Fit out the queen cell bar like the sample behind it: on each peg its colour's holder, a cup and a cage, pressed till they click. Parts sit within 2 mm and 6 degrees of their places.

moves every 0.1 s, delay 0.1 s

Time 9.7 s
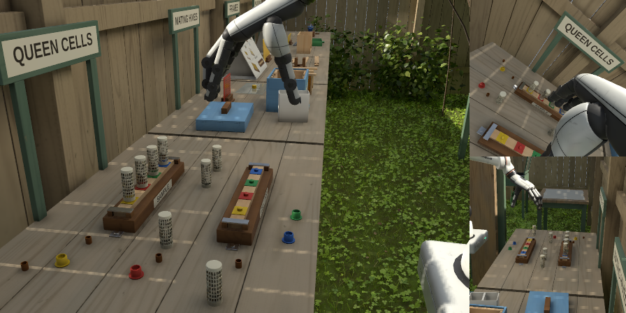C521 R506555457501600500402501522136t521485675i530648677m506649678r482650673l460647646e625490397

hold
Ri499500500m500498500
Ri497500500m500473498r500485502l500497502
Ri494500500m501437479r501441491l502469509
Ri493500499m502424446r502417458l509424494
Rm503447440r503432425l510415454
Rm502479459r502471436l506448436
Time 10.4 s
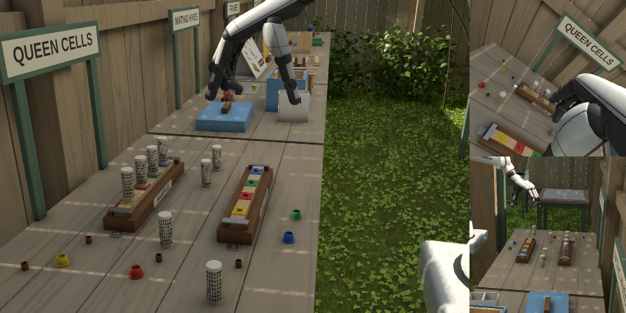C521 R506555457501600500402501522109t521484675i524647677m507582652r483586659l464606654e625490397

Rm501496485r501495468l501487452
R500500500m500499491l500502483
Rr501500497l501500495
R501501500m500500495l501500497
R501506500l501500497e500507500
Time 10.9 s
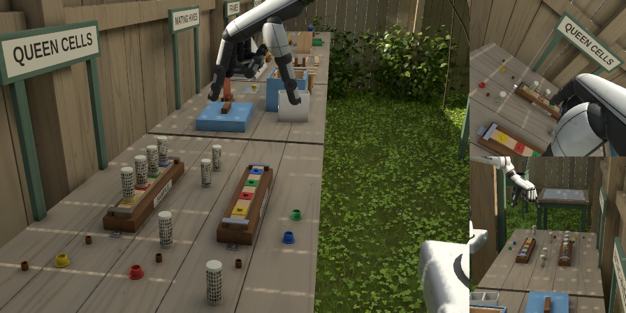C521 R506556457501600500402501522097t521484675i522643678m509562607r486557595l469554589e625490397

R500513500l501501498e500514500
R500519500e500519500
R500523500l500501499e500520500
R501525500l500501499e500521500
R501522500e500521500
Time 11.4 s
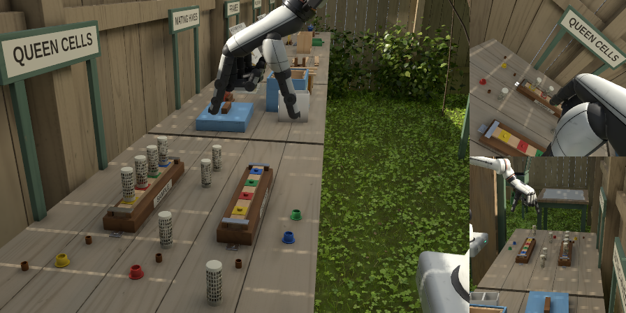C521 R506564457501600500402501522097t521484675i522643678m509562605r486557594l470555586e625497397

R501521500e500521500
R500520500e500520500
R500519500e500520500
R500518500e500520500
R501518500e500520500
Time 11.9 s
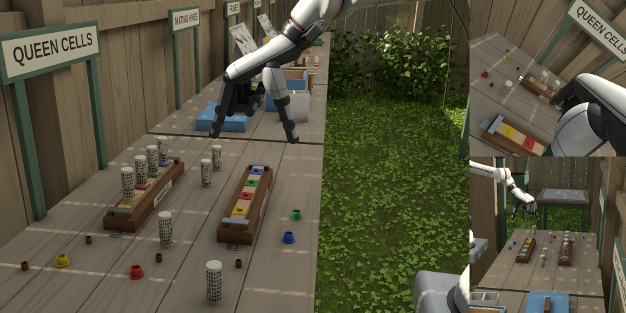C521 R506577457501600500402501522097t521484675i522643678m509562605r486557594l470556585e625511397

R501520500e500520500
R500520500e500520500
R500519500e500520500
R500519500e500520500
R501517500e500520500
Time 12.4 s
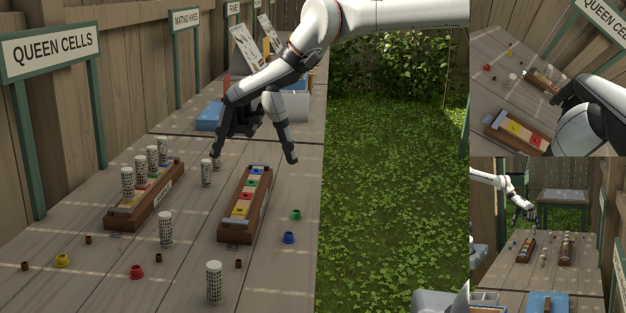C521 R506587457501600500402501522097t521484675i522643678m509562605r486557594l470556585e625519397

R501513500e500520500
R501507500e500513500
R500501501
hold
hold
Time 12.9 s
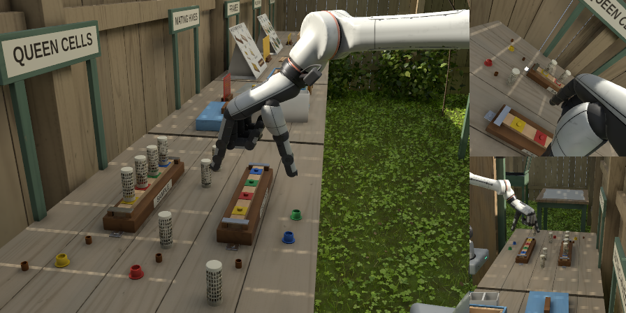C521 R506592457501600500402501522097t521484675i522643678m509562605r486557594l470556585e625527397

hold
R500499499i500501500
R498495498t500506501i500496500
R494490497t500511501i500490500
R485487493t500514501i500488500
R474487488t500513500i500489500
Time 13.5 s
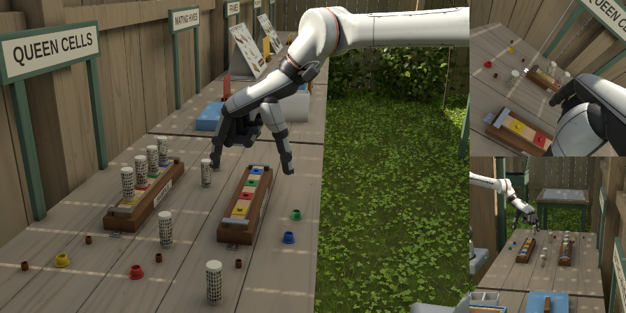C521 R505590457501600500402501522087t522491676i522637678m509562605r486557594l470556585e624527397

R460493482500499501500t500512500i500488500
R450500477t500512500i500489500
R446507475500499502500t500513500i500489500
R446511474t500512500i500489500
R448514475t500510500i500488500
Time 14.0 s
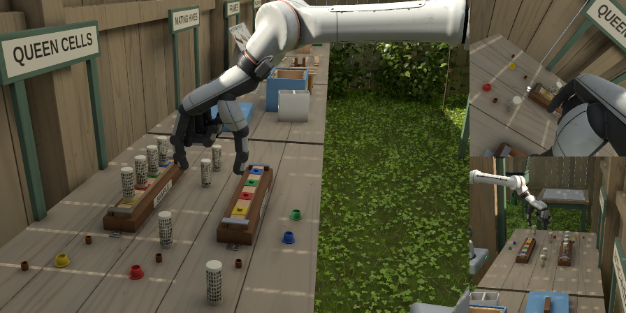C521 R480589445501600500402501521054t522514677i522616678m509562605r486557594l470556585e607526407

R449515476500500503500t500510500i500488500
R448517476t500510500i500489500
R448519476500499503500t500510500i500495500
R449520476500499503500t500498500
R450520476t501510498i501486497m500500498r499501498l500500498
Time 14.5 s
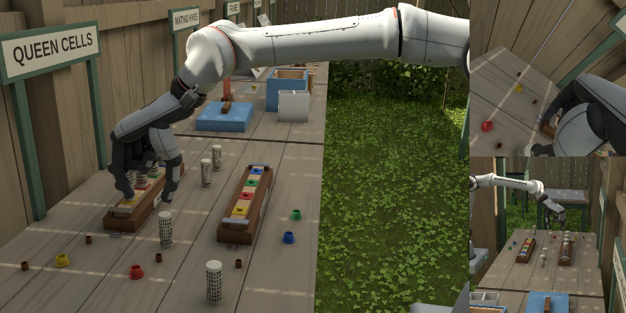C521 R454597433500600500402500520032t522528677i522601678m509562605r486557594l470556585e589529410

R450520477500500503500t500502500i499498500m500500501r499500500l500500499
R451520477t500504500m500500501r500500501
R458518480500499503500t500507499i500495499m500501500r500500501
R467513485t500502500i500501500m500501500l501500501
R478507491
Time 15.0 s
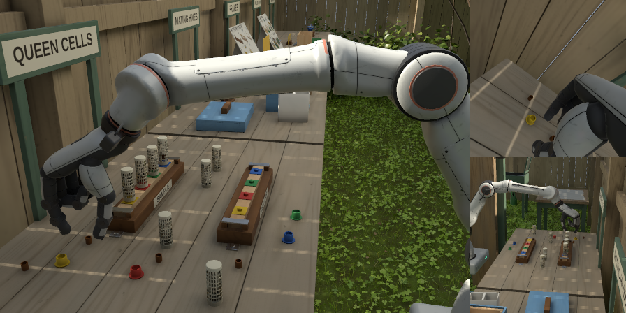C521 R428608420498600501402498519024t522534676i522597678m509562605r486557594l470556584e566540409

R487504495t499497501m500500501
R495501498i499502500
R499500500
hold
hold
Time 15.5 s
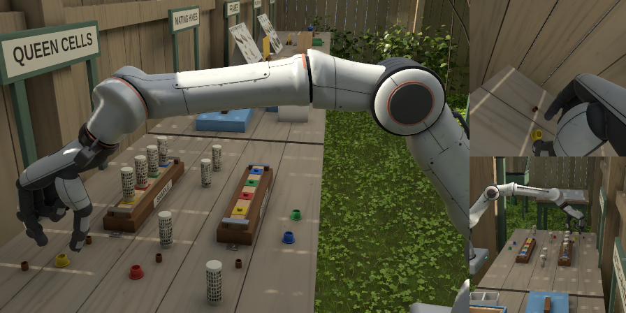C521 R420611417497600501402497519026t521534677i522599678m509562606r486557594l470556585e560544408

hold
hold
R502498501
R502497502
hold
hold
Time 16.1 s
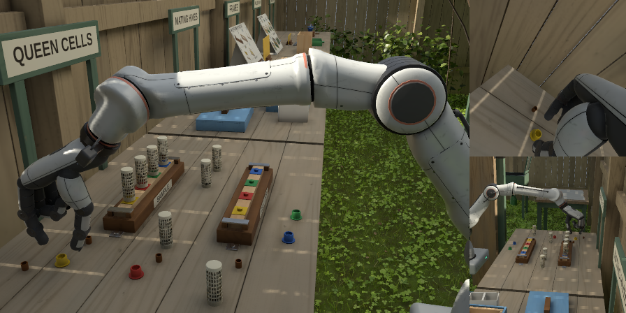C521 R421611417496600501402496519026t521534677i521599678m509562606r486557594l470556585e560544408

hold
R500507501
R500515502
R500518502
R501514501
R501511500
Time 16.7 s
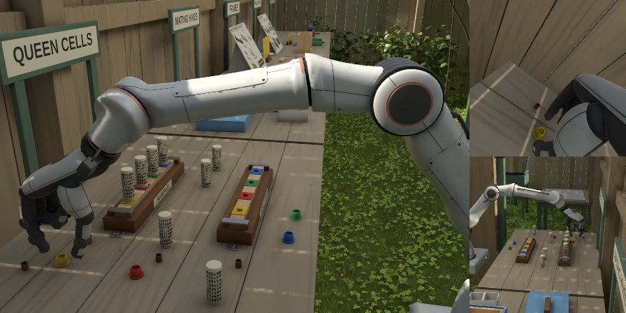C521 R420616418496600501402496519026t521534677i521599678m509562606r486557594l470556585e559544408

R501508500
R501504500
hold
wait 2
R500500501
R500499502t500502500i500498500
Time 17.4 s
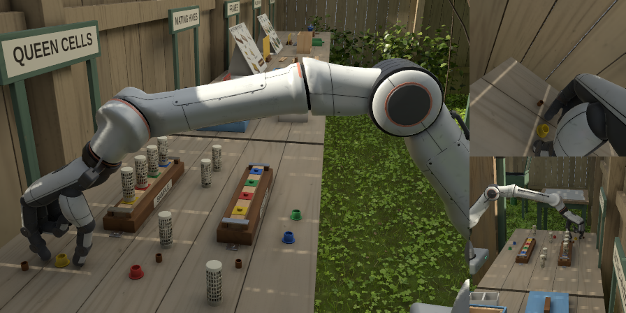C521 R420619417496600501402496519026t521534676i521599678m509562606r486557594l470556585e559545408

Rt500505500i500495500
hold
Rt500505500i500495500
Rt500504500i500495500
Rt500504500i500495500
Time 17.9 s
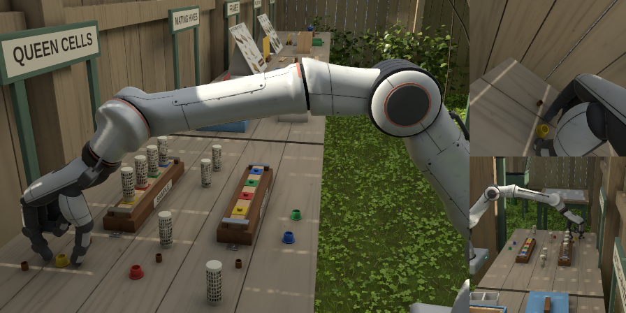C521 R420619418496600501402496519019t521538677i522594678m509562605r486557594l470556585e559545409

Rt500504500i500495500
Rt500504500i500495500
Rt500504500i500495500
Rt500504500i500495500
Rt500505500i501495500
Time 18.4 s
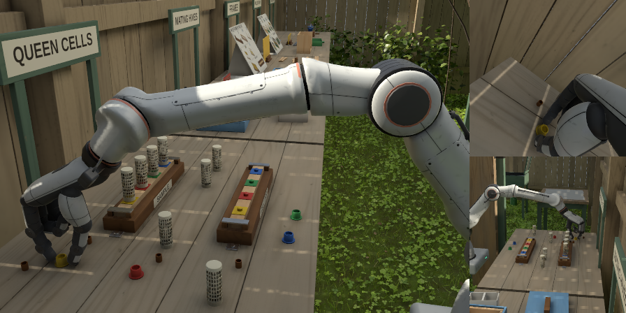C521 R420619418496600501402496519009t521544677i522587678m509562605r486557594l470556585e559545409

Rt500505500i501494500
Rt500501499i500498499
Rt501506498i501493498m500500498r500500498l500500499
Rt501512496i502488495m500499495r500500496l500500496
Rt501516496i502486495r500500496l501500496
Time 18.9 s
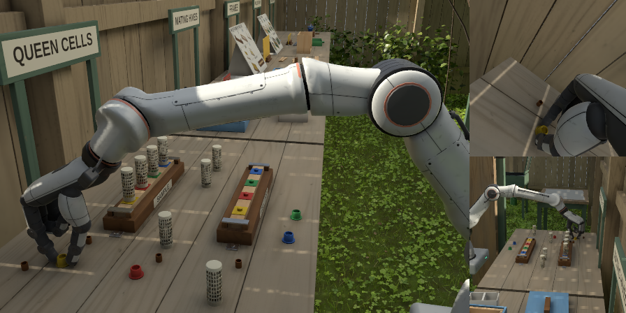C521 R420619418496600501402496519005t522546676i523582678m509562604r486557593l470556584e559545409

Rm500500495r500500496l501501496
Rm500500495r500500496l501501496
R501498500r500501496
R501495500m500500496r500501496l500501497
R503491501m500500496r500501496l500501497
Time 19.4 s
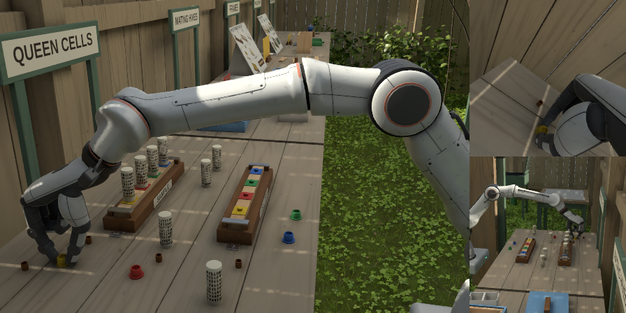C521 R420619418496600501402496519003t522547677i523581678m509562597r486557586l470557577e559545408

R509484504
R518478507m500500496r500501497l500501497
R530473511
R541472515m500501497r499502498l500501498
R547474518
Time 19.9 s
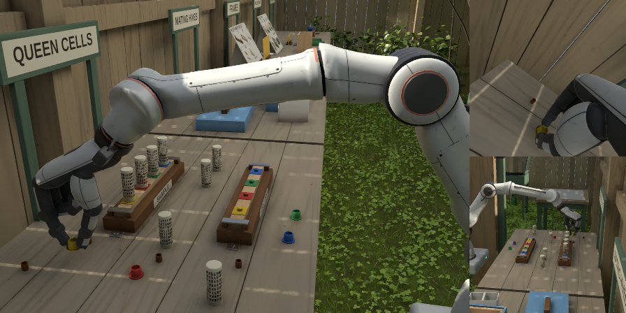C521 R427610421496600501402496519003t522547677i523581678m509562592r486558581l469559573e567539409

R550477519
R553478520t501515495m500501499r500502499
R554480520
R554483520500500498500
R554485520
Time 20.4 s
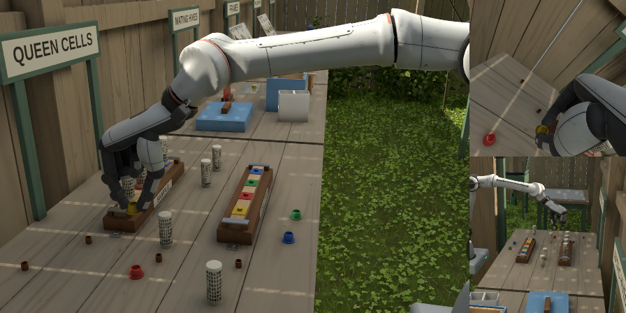C521 R454598431494600501402494519004t522547676i523582678m509564590r486561580l469559572e592529409

R556487520
R556489521
R555493521
R555497521
R547503517
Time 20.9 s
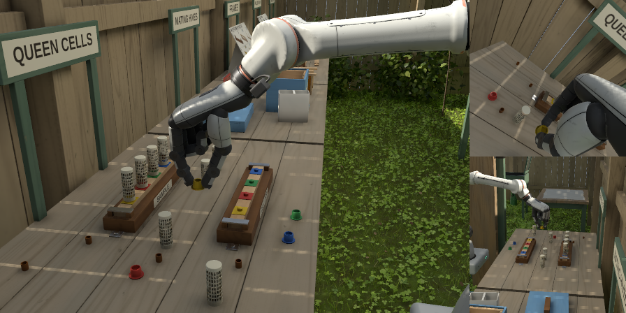C521 R483592442494600501402494519004t522548676i523582678m509564590r486561580l469559572e617526403

R536506513
R523507509
R514506506
R507504503
hold
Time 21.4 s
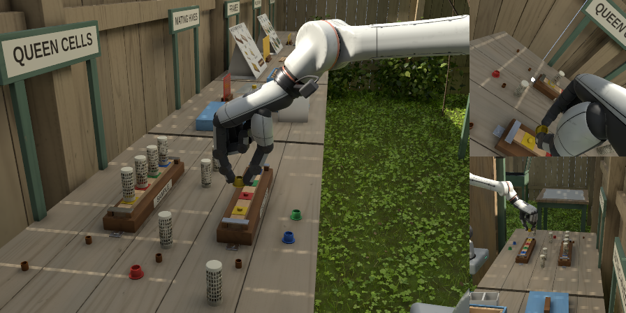C521 R500594448495600500402495519004t522548676i523582678m509564590r486561580l469559572e627527397

hold
hold
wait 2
R500500500
hold
R500500500
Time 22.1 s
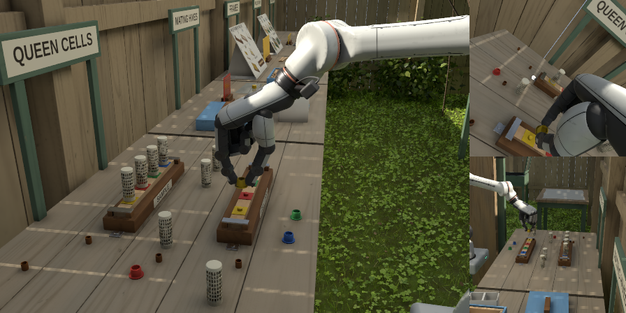C521 R501595448496600501402496519004t522548676i523582678m509564590r486561580l469559572e627527397

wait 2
R499508501501500500500
R498517501502500501500
R499522500
R501520500
R501516501
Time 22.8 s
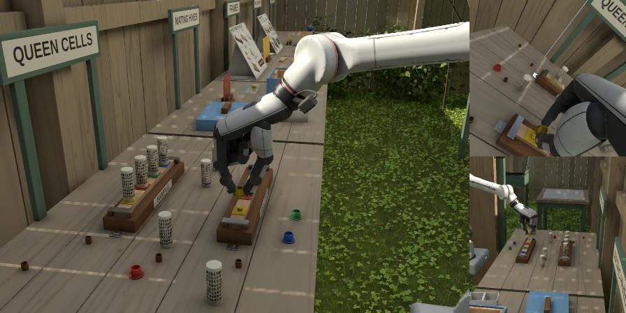C521 R500601449496600502402495519004t522548676i523582678m509564590r486561580l469559572e627527397

R500512501
R500508500
R501506500
R501509500
R500515500
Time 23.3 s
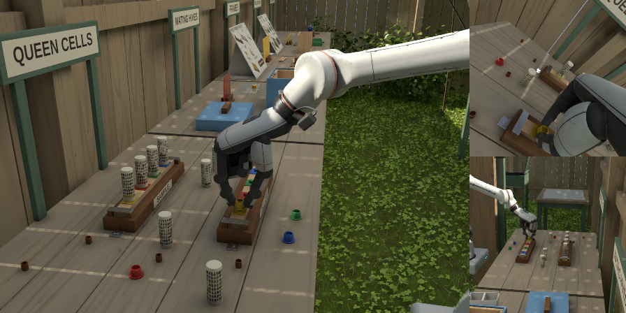C521 R500607449495600502402495519004t522548676i523582678m509564590r486561580l469559572e626527397

R500517500
R500518500
R500522500
R501523500t502511498i502490497
R501524500t501506500i501495499m500499501r500499501l501500501
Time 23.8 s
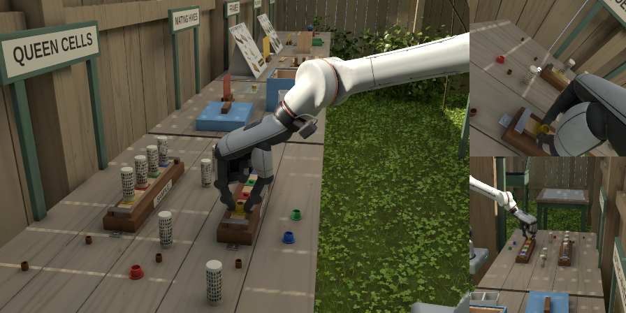C521 R500610449494600503402494519004t521547676i523581677m509564590r486561580l469559572e626527398

R500521500t501505500m500498504r500498503l501499503
R500511500m500498505r500498504l501498504
R500500500m500499505r500499504l501498504
R500497500
R500497500m500500502r500500502
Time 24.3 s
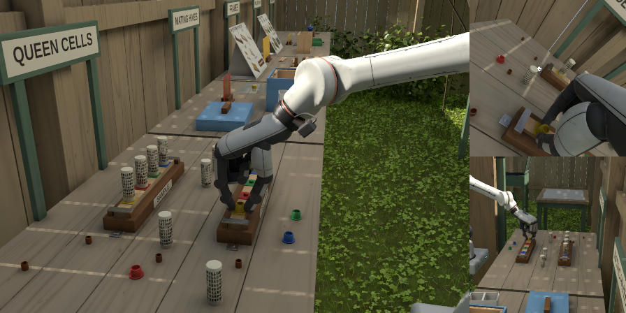C521 R500609449496600502402495519004t521547676i523582678m509562595r486559584l470557576e626527398

Rt501507498i501493498
Rt501509498i501491498r499500500
Rt501510497i501490497m500501499r499500498l500501499
Rt501511497i501489497m500501498l500501498
Rt501509498i501491497
Rt501503499i501497499m500499500r500500501l501500501
R500500500t500499500i500501500m500499502l501499502
Rt500499500i500502500
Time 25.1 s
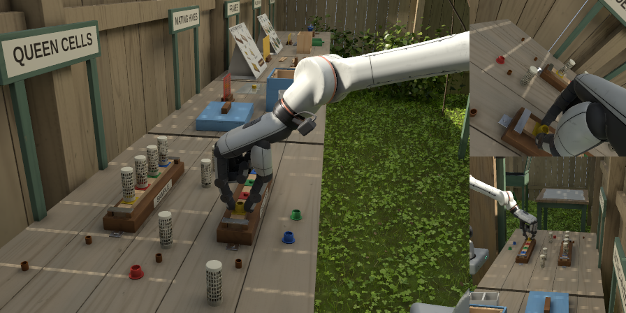C521 R500609449495600502402495519004t521547677i523582678m510563595r485559584l469558576e626527398

R501499500t500498500i500502500
R501495500t500498500i500503500
R499489499t500495500i499507500m500500501r500500501l500500501
R493484494t501490500i499512500m500500503r500498504l500500502
R485482486t501489500i499513500m499500503r500498505l500500502
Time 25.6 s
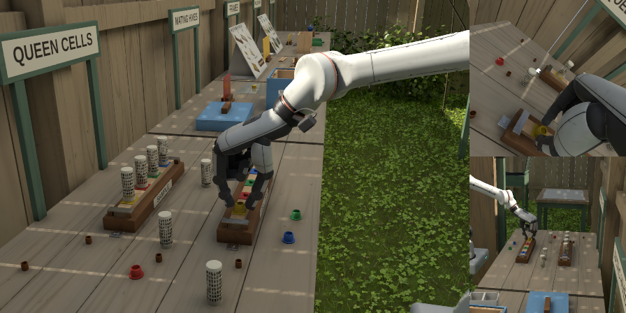C521 R500606448495600502402495519013t521541677i522588678m510562597r486559586l469557578e626527398

R473483476t500494500m499500503r500498504l501500502
R464487469m499500503r500500503l501500502
R459491465499500500500m500500503r500500503l501500502
R458496463m500500503l500500502
R459501463499500500500m500500503l500500502
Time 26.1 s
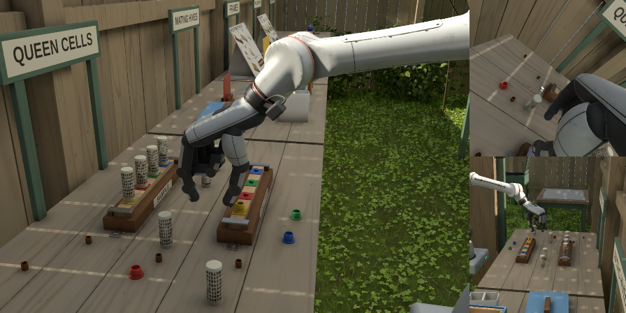C521 R482599433497600502402496519026t521533677i522600678m509562603r486557593l469556582e616526404

R459506464
R460512465l501499501
R463518467l501499501
R470520473m500500501
R479520481
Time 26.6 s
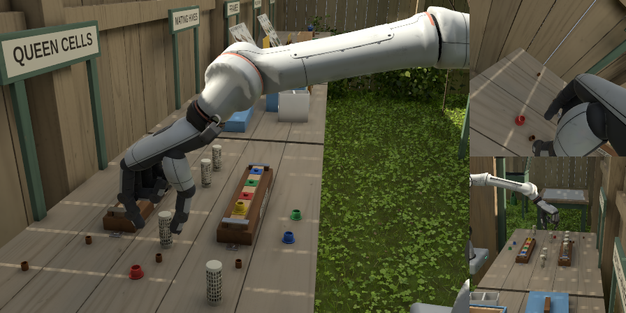C521 R463604416498600502402497519026t521533677i522600679m509562605r486557594l470556584e600527405

R488516489
R494511495
R498505499499500501500
hold
hold
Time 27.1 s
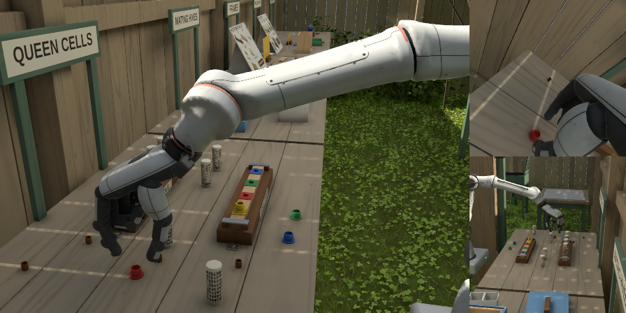C521 R455611409497600502402497519026t521533677i522600679m509561605r486557594l470555584e593528405

hold
hold
hold
R502499501
hold
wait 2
